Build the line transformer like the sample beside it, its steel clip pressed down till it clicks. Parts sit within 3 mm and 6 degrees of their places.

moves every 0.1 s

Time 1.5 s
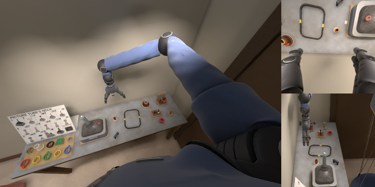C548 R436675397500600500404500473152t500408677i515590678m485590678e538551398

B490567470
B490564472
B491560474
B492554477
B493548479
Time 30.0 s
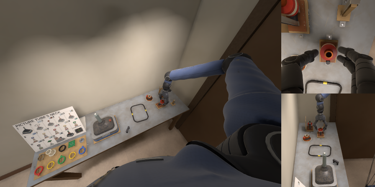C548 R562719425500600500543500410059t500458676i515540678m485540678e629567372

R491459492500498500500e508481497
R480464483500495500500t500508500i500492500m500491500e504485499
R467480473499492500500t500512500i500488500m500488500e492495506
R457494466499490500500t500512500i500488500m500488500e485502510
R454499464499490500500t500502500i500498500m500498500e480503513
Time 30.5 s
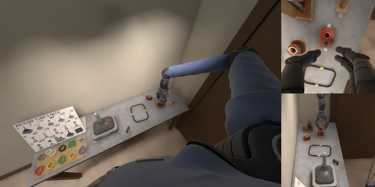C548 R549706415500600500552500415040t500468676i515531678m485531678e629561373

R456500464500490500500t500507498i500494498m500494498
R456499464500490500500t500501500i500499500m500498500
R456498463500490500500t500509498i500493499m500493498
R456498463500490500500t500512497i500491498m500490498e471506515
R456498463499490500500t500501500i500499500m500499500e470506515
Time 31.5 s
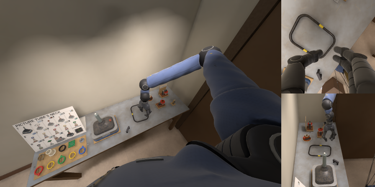C548 R504706377500600500580500439032t500472676i515526678m485526678e596567389

R456499464500489500500
R455498463500490500500
R455498463500490500500
R456499464500490500500
R457502464499490500500e451510505
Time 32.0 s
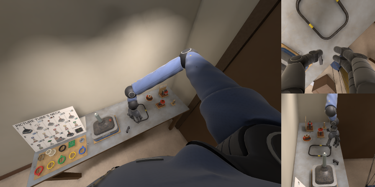C548 R481707358501600500590500456032t500472676i515526678m485526678e569572394

R457505464499490501500e449511502
R463515469500491501500
R473527477500494500500
R484532485500496500500
R493526493
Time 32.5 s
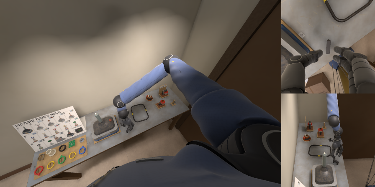C548 R465717345501600500595499468032t500472676i515526678m485526678e548582393

R499516498
hold
hold
hold
R501506502500501500500
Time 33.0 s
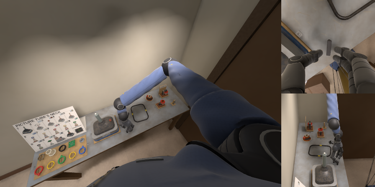C548 R465721344500600500595500469032t500472676i515526678m485526678e547586392

R504513504500502500500
R504517503
R501516500
R500510498
hold
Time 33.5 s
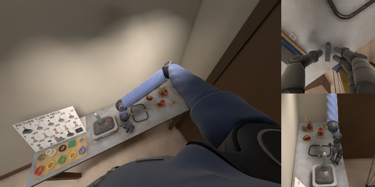C548 R466729345500600499594500467032t500472676i515526678m485526678e549591390

hold
Rt500504500i500496500m500496500
Rt500505500i500495500m500495500
hold
Rt500505500i500495500m500495500
Rt500505500i500495500m500495500
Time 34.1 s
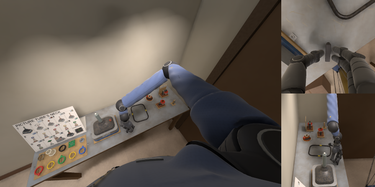C548 R466729345500600500594500467022t500477676i515522678m485521678e549591391

Ri500495500
Rt500505500i500495500m500495500
Rt500505500i500495500m500495500
Rt500499500i500499500m500495500
Rt500506497i500495498m500496498
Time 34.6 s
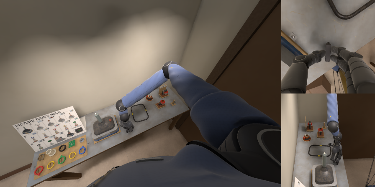C548 R466729346500600500594500467013t500481677i515517679m485516679e549591391

Rt500512494i500491496m500492496
Rt500519492i500487495m500489495
R499497499
R499488499t500516493m500488495
R500476500501501500500i500487495
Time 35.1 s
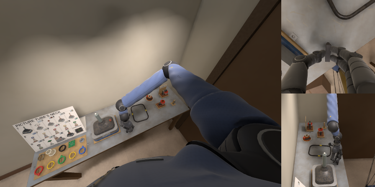C548 R466727345500600500594500467010t500483676i515516678m485516678e549590391

R504462504501502500500e508471508
R510452507500502500500
R519453515499505500500
R528461523499507499500
R536474530499509499500
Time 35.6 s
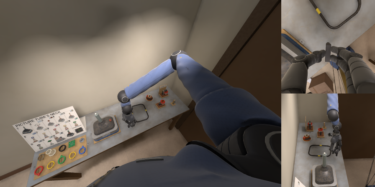C548 R474706352500600500592500460010t500483676i515516678m485516678e561573395

R540485533499510499500
R543494534499511499500e554486494
R543498535500511499500
R542498535500511499500
R542498535500510499500
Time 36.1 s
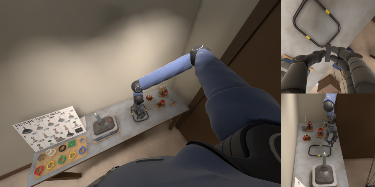C548 R496702371500600499582499443010t500483676i515516678m485516678e588566391

R543499535500510499500
R543499534500511499500e542492486
R542498534500511499500e538491486
R542498535500510499500e538492485
R543499536500511499500e537495484
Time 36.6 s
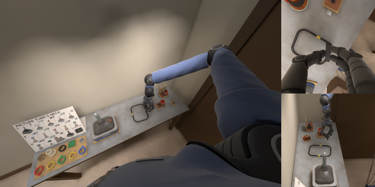C548 R516703388501600498571498430010t500483676i515516678m485516678e610562384

R543498535500511499500e531496485
R543498535500511499500e530495485
R542498534500510499500e526497486
R543499534500510499500e521498488
R542498534501511499500e520497488
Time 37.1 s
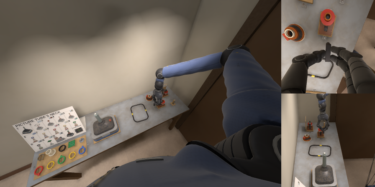C548 R541703409501600496555496416010t500483676i515516678m485516678e624560376

R540498532501510499500e516498490
R535499529500509499500e512500492
R524504520500506499500e504504497
R512508510501503499500e499506500
R503506503
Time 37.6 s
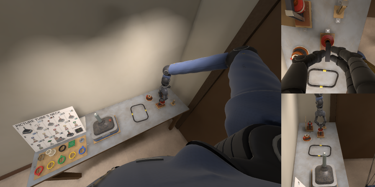C548 R556705422501600496543496410010t500483676i515516678m485516678e629560373

R500501499
hold
hold
hold
hold
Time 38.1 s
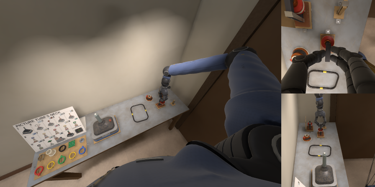C548 R557706423502600496542496410010t500483676i515516678m485516678e629561373

R499499499499500500500
R500500499498500500500
R500501499
R499502499499499500500
R499503499
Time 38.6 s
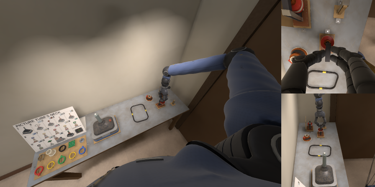C548 R557708423502600494543494410010t500483676i515516678m485516678e628561373

R499503499500500500500
R500503499
R500503499
R500503499
R499503498
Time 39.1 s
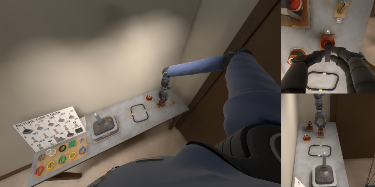C548 R557711423502600494543494410010t500483676i515516678m485516678e627563374

R499503498
R499503499
R500503499t500515494i500486494
R499503499
R499503499
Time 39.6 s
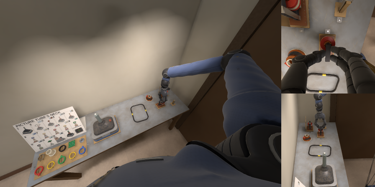C548 R557713423502600494543494410010t500483676i515515678m485516678e626565374

R499503499
R499502499
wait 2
Rt500511496i500490496m500491496
Rt500504499i500497499m500497499
Rt500499500i500501500m500501500
Rt500498500i500502500m500502500
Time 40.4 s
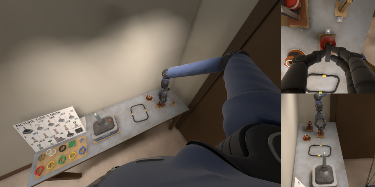C548 R557714423502600494543494410013t500482676i515517678m485517678e626565374

R500500498t500496500i500503500m500503500
Rt500496500i500504500m500504500
Rt500495500i500505500m500505500
R499498499
hold
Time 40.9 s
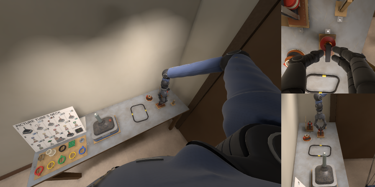C548 R557715423501600494543494410024t500476676i515522678m485523678e626566374

hold
R500496499
R500488499
R502478499t500498500i500503500m500503500
R513470501501503500500
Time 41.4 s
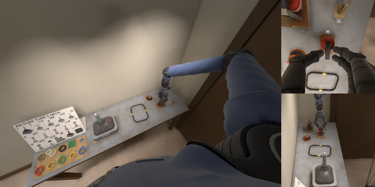C548 R558709423501600494543494410027t500475676i515524678m485524678e628563373

R527470503501507500500m500502500e523485486
R542481505502511500500i500501500e528489481
R551492506502512500500
R556498507502513500500
R554501506502513500500
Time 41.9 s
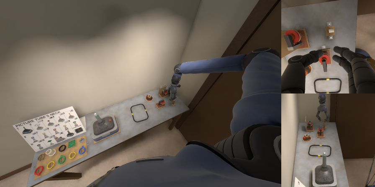C548 R582702427500600498523498403029t500473676i515526678m485525678e643558363

R547508505502511500500
R538516504502509500500
R522519502502506500500e502509498
R507517500
R500509500
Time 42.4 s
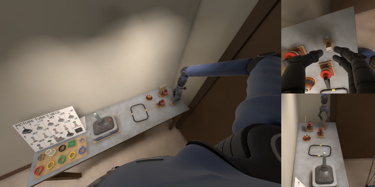C548 R596711429499600500512500401030t500473676i515526678m485525678e649560357

hold
hold
hold
hold
R497505497500502500500
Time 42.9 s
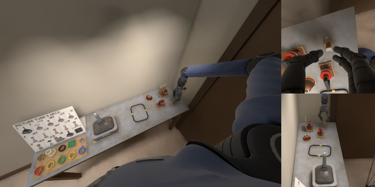C548 R596711429499600500512500401030t500473676i515526678m485525678e649561357

R496512496500504499500
R497517497
R498516499
R500510498
hold
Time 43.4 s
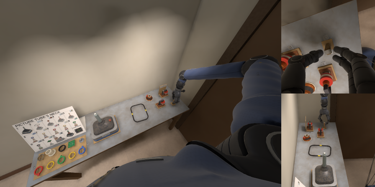C548 R595719428500600500508500400030t500473676i515526678m485525678e646565359

R499498499
hold
hold
hold
Rt500504500i500495500m500496500
hold
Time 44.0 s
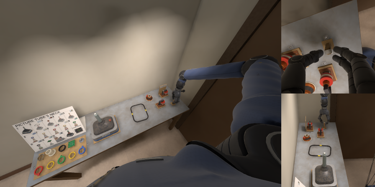C548 R595719428500600500508500400026t500475676i515524678m485524678e646565359

Rm500496500
Rt500504500i500495500m500495500
Rt500504500i500495500
Ri500495500m500496500
Rt500501500i500499500m500495500
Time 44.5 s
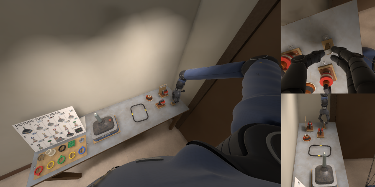C548 R595719428500600500508500400016t500480676i515518678m485518678e646565359

Rt500499500
Rm500495500
Rm500495500
Rm500495500
Rm500495500
